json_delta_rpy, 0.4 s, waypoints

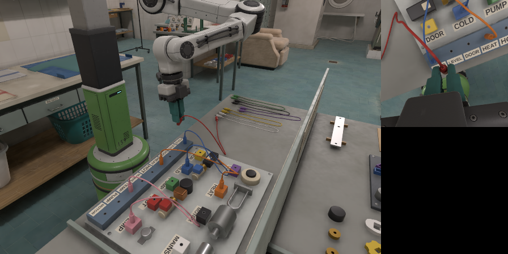R 590 -251 156, 14 -3 -99, -24 -97 -1, 12. Base. Camera 1000 -837 535, -45 73 -50, 85 52 -1

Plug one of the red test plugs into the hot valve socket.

{"arm": {"position": {"x": -3.8, "y": -93.7, "z": -4.2}, "rotation": {"roll": -4.5, "pitch": -16.5, "yaw": -3.5}, "grip": 0.00}}
